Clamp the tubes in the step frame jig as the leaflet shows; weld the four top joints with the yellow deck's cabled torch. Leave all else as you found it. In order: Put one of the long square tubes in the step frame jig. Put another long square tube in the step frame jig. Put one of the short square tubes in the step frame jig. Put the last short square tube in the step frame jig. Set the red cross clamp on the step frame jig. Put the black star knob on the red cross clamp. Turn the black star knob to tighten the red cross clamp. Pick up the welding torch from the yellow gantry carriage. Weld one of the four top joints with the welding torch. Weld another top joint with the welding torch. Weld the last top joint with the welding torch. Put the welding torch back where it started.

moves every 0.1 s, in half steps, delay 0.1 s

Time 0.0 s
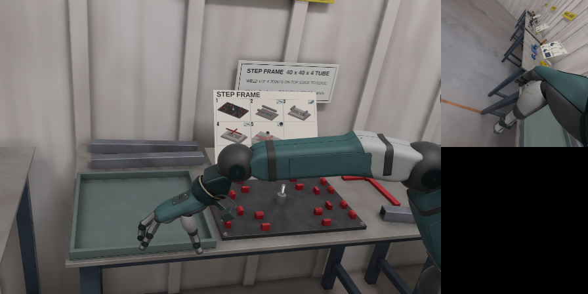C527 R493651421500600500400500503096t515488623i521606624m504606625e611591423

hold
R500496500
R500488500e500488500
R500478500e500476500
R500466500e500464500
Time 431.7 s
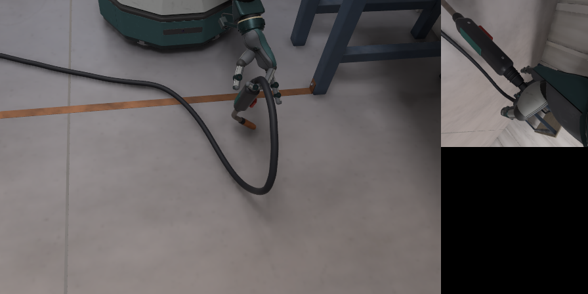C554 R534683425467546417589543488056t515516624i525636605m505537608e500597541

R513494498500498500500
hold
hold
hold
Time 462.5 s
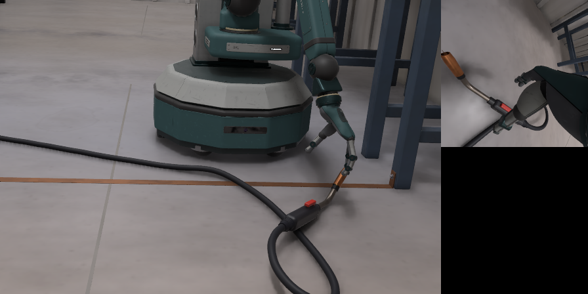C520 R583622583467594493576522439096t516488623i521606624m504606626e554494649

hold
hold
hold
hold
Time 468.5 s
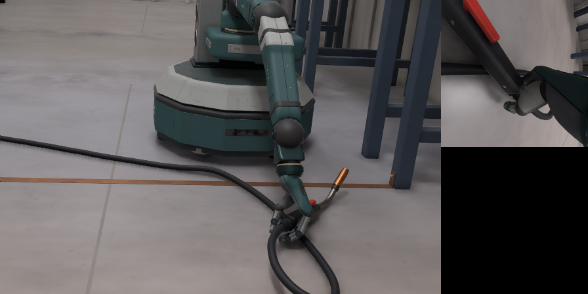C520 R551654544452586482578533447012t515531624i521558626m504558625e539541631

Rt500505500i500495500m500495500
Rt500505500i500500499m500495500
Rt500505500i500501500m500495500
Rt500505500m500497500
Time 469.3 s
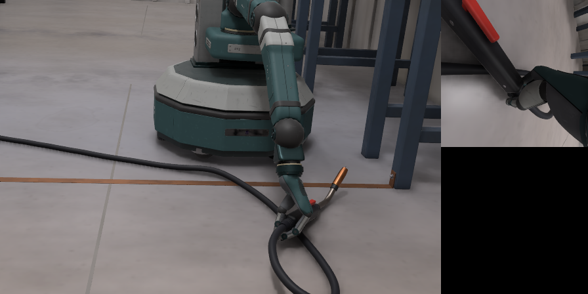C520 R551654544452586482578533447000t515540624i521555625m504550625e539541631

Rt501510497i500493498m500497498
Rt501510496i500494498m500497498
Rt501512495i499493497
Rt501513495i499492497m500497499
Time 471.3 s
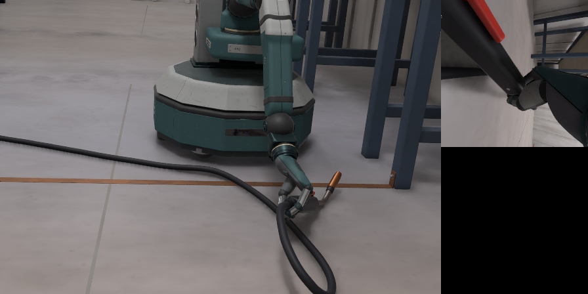C520 R552642544462574445578493437000t515543623i521552624m505549625e539525632

hold
R500496500496500498500
hold
hold
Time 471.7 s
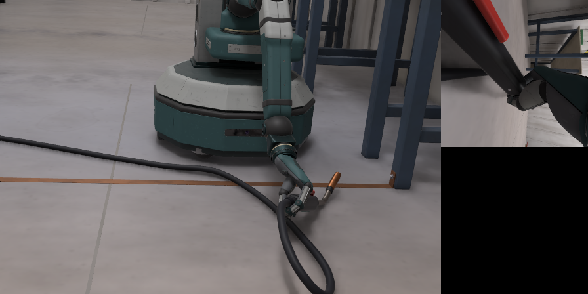C520 R552641544463572442578490438000t515543623i521552624m505549624e539526632

hold
hold
R497496500
hold
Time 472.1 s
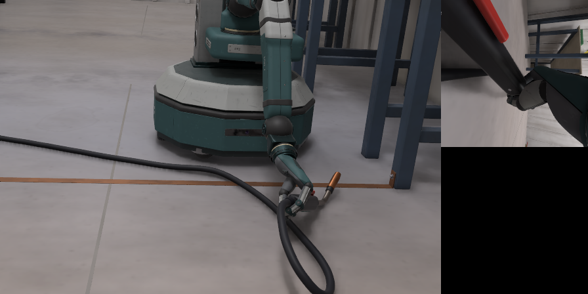C520 R552641544463572442578490438000t515543623i521552624m505549624e539526632

hold
R497496500t500494500i499504500
Rt501496499
Rt502496499i499508502m500495497
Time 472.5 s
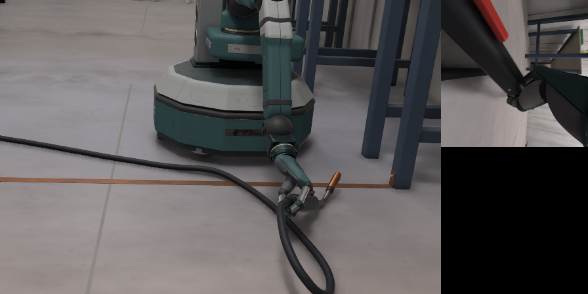C520 R552641544462572442577490438000t516539623i520556624m505547624e539526632

Rt501493500i500508502
Rt500489501i500508502m500496497
Rt499487502i501509502
R500500500t498490501i501509501
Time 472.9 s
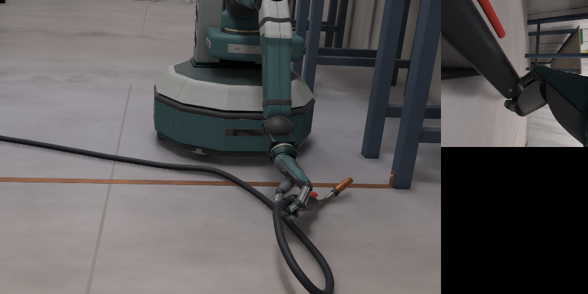C520 R552641544462572441577490438015t516527624i520567627m505545622e539526632

Rt497497500i501509501m500497497
Rt498502500i500509501m500496498
Rt499504500i500509501m500496498
Ri500509500m500497498
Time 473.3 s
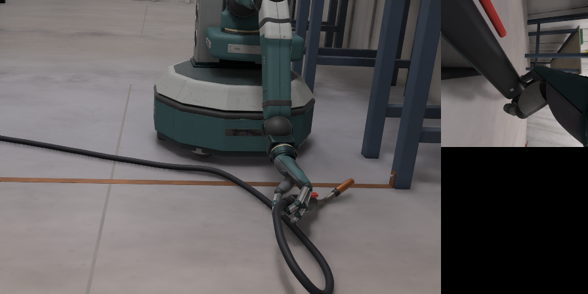C520 R552641543462572441577490438019t514527624i521577628m505544621e539526632

Ri500509500m500497497
Ri500504499m500501499
Ri500509499m501499499
Ri500509499m501499499
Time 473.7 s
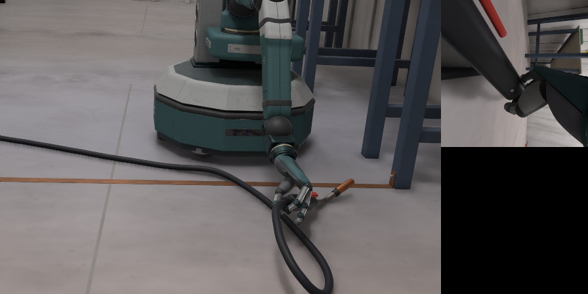C520 R552641544462572441577490438022t514528624i521586628m505545621e539526632

Ri501509499
Ri501509498
Ri501509498
Ri501509498
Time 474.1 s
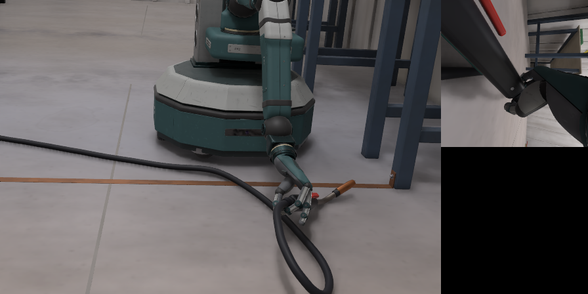C520 R552641544462572441577490438029t514528624i522599626m505544621e539526632

Ri501509497
hold
Ri501505498
Ri501508497
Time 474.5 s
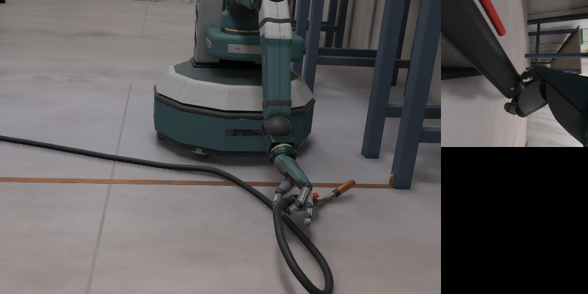C520 R552641544462572441577490438033t514528624i523608623m505544621e539526632

Ri501508497
hold
R500494503498500501500i500503498
R498480507497498502500i500503498
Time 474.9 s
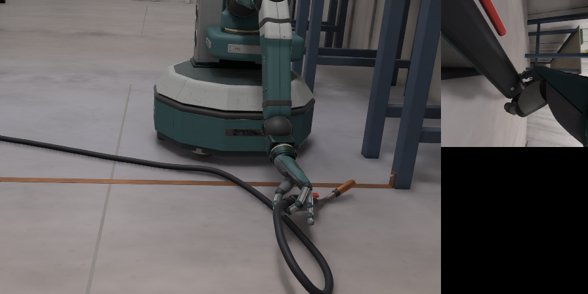C520 R551641544462571441578490438037t514528624i524615620m505544621e539526632

R494462512495496506500i500503498
R493446518493494511500i500504498
R493440521491492512500
R493438521491492512500
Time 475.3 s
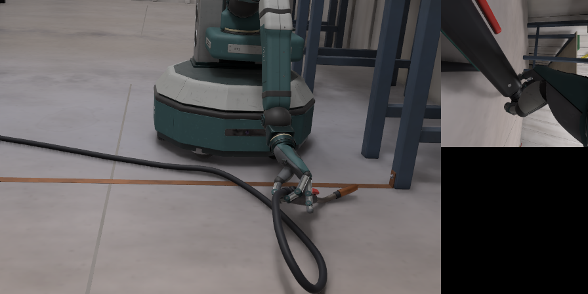C520 R550630547460565436581492442038t514528624i524618619m505545621e539517633

R492438519490494510500i500503498
R492438519490494510500i500503498m500498498
R490438520491494512500m500498498
R490436520491494512500m500498498
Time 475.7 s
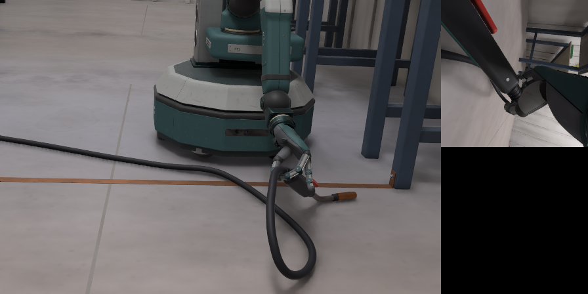C520 R549619551459559430584495446039t514528624i523618619m506545621e538506636

R489438519491494512500m500498498
R488438517493494513500m500498498
R487438515494496512500m500498498
R484436515494496512500
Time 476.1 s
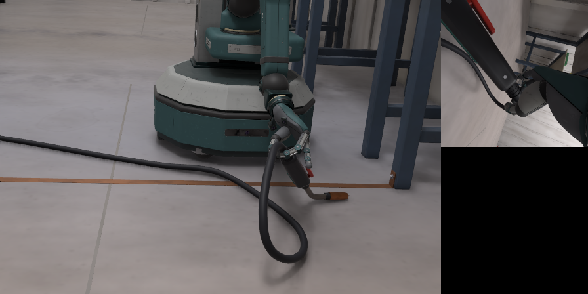C520 R547606554457551426586499449040t514528624i523618619m506547621e537495641

R483436513495496514500m500498498
R483436513497496512500
R483438513496498511500m500498498
R481438512496498511500
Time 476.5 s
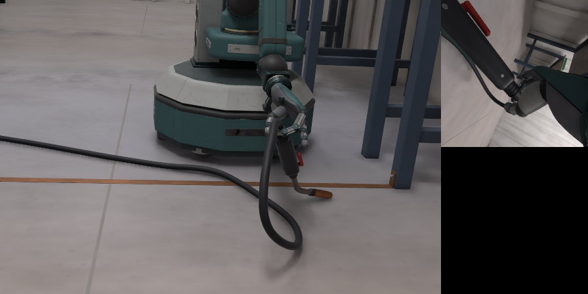C520 R543594557454544423587506452041t514528624i523618619m507550622e535485647

R479438509497498512500m499497498
R476436506500498513500m499497498
R474438502500500513500m500497498
R472438499501500512500m500497498
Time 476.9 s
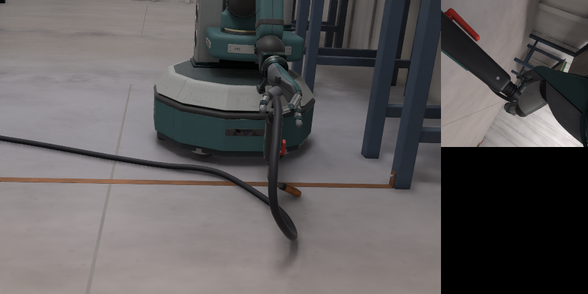C520 R538580558451538422587514453042t514528624i523618619m509552623e532476654

R468440497503500513500m499497498
R465442494504502512500
R464446490506502511500m499496497
R459450486506502511500m499496497
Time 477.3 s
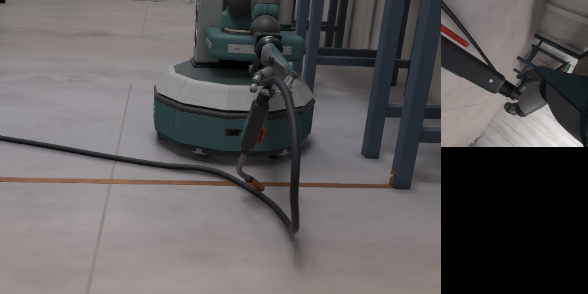C520 R531570557448536423585522453043t514528624i523618618m509554623e528469661

R454456483503504510500t500499500
R448466479502504509500
R446476479502506509500i501503498
R444482477502506509500
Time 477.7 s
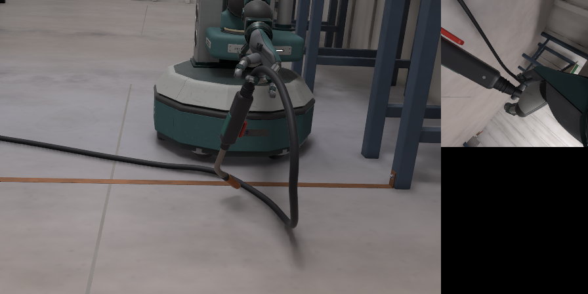C520 R519563552442533425581531451045t514528624i524618618m510556623e525468663

R443490476502506509500t500499500
R442494474501506507500
R442494474501506507500
R443494476501506507500
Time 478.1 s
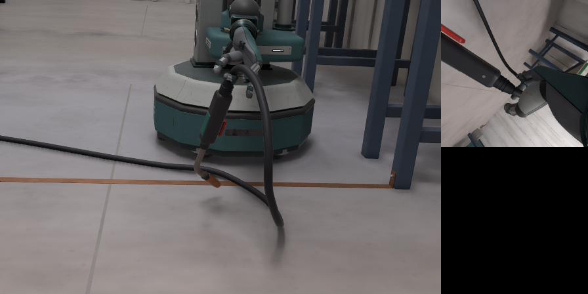C520 R507563547437530428577536448045t514527624i524618619m510556623e521470660

R445494474501506507500
R444494473502506506500
R445496474502506506500
R445494474501506507500
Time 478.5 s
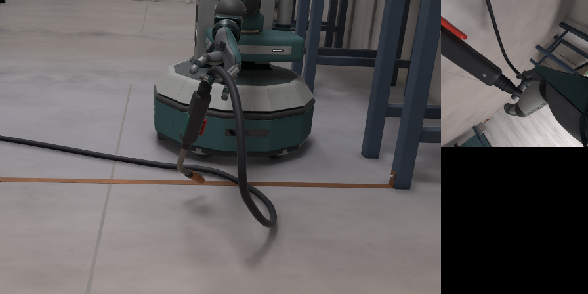C520 R496563542433528431574540446045t514527624i524618619m510556623e517473657

R445494474501504507500
R445494474501504507500
R445496474502504506500
R449494476501504504500
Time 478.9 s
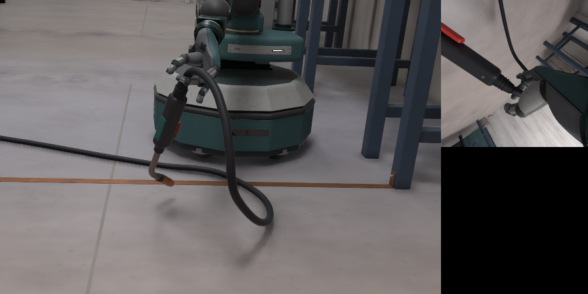C520 R484562536430524433569545444046t514527624i524618619m510556623e512477653

R457494480501504504500
R474494490
R492496496
hold
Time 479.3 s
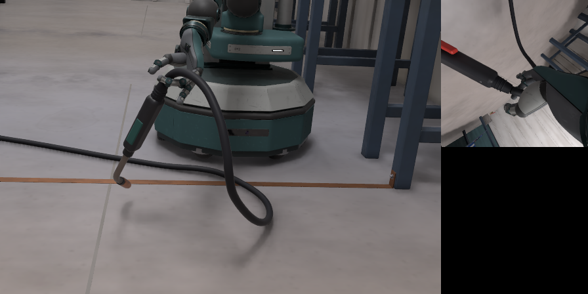C520 R478562533428523434567547443046t514527624i524618619m510556623e510480651

hold
hold
hold
hold
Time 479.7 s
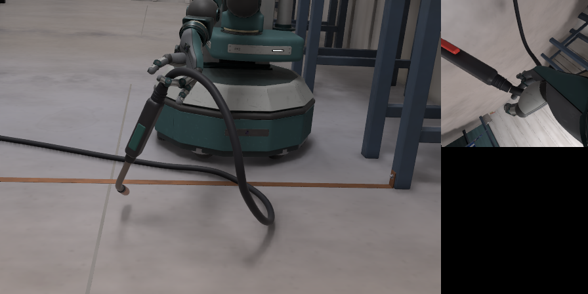C520 R478562533428523434567547443046t514527624i524618619m510556623e510480651

R503494500
hold
hold
hold
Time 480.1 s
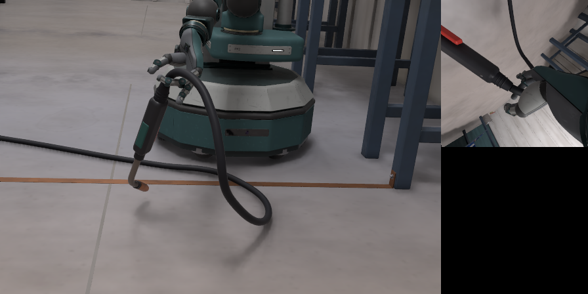C520 R478562533428523434567547443045t514527624i524618618m510556623e510480651

hold
hold
hold
hold
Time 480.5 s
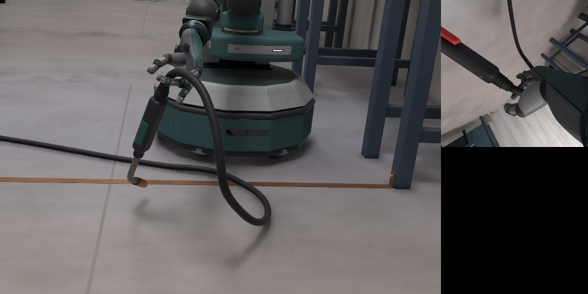C520 R478562533428523434567547443046t514527624i524618618m510556623e510480651

hold
hold
hold
hold
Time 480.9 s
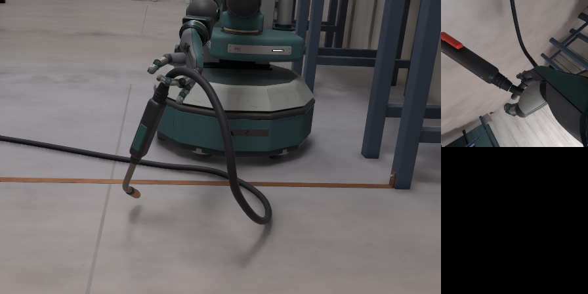C520 R478562533428523434567547443046t514527624i524618618m510556623e510480651

hold
hold
hold
hold
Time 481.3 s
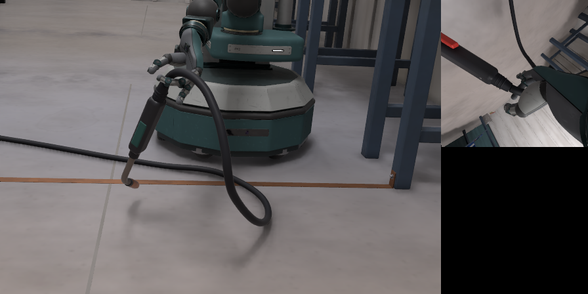C520 R478562533428523434567547443046t514527624i524619618m510556623e510480651

hold
hold
hold
hold
